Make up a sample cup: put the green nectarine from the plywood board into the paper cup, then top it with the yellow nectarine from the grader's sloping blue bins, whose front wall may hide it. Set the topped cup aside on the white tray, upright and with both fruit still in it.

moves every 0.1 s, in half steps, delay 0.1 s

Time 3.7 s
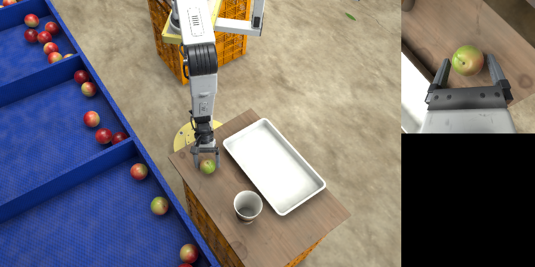C557 R498786397508579439402519511068

hold
R500500500500500500497
hold
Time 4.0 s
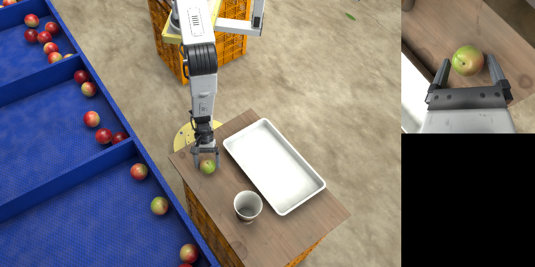C557 R498786397508579439402519511068

R500500500500500500497
hold
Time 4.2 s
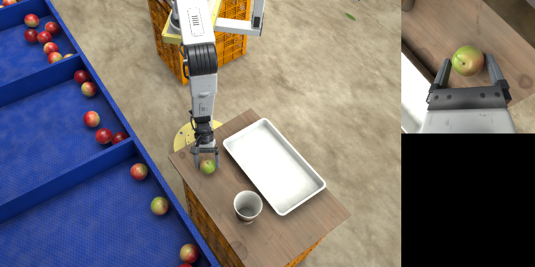C557 R498786397508579439402519511062

R500500500500500500497
hold
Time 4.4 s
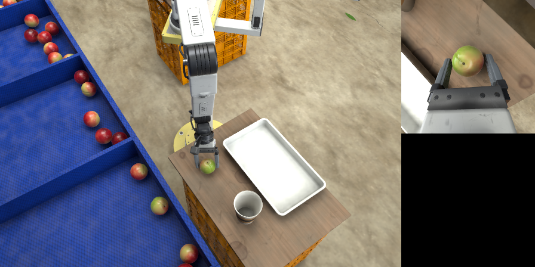C557 R498786397508579439402519511059

R500500500500500500497
hold
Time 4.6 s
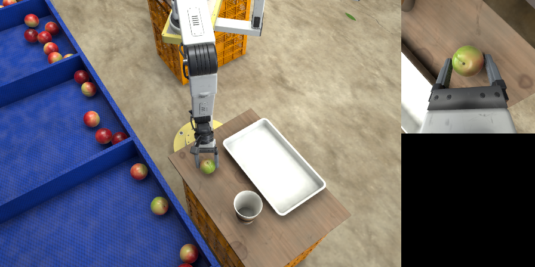C557 R498786397508579439402519511057

R500500500500500500497
hold
R501490498
R505472495500498500497
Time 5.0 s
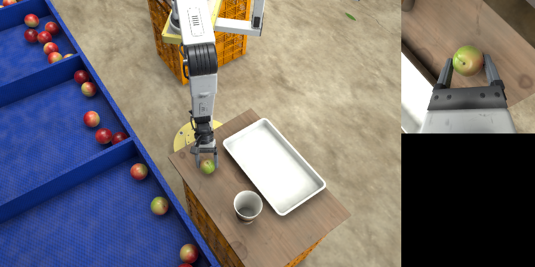C557 R498786397508579439402519511055

R508448492502498499500
R511424487504498499500
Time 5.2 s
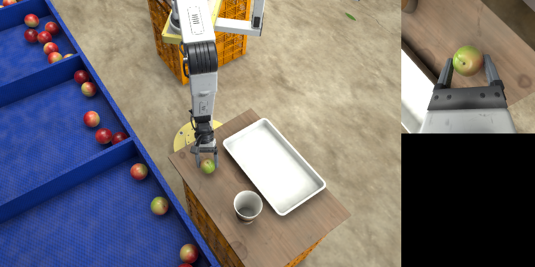C557 R498784397508579439402519511054

R515410479502498499500
R522404473500496500500
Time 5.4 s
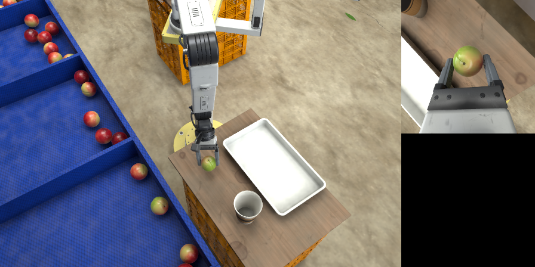C557 R499776396509580441402519511054

R529408463499494498500
R540418450498492499500
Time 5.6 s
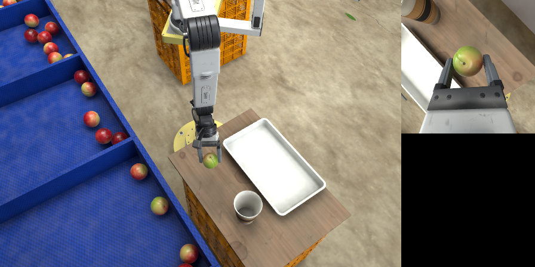C557 R502766393510580441402519509054

R551436436498492499500
R559456426499492498500
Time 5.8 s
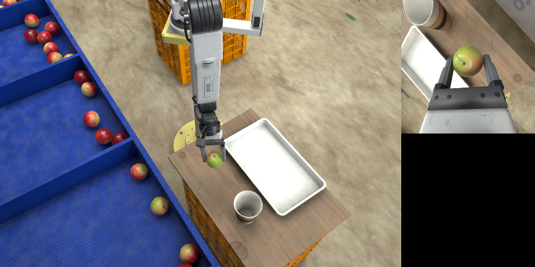C557 R505757388512580441402520507054

R563476419499492498500
R564490416499492498500
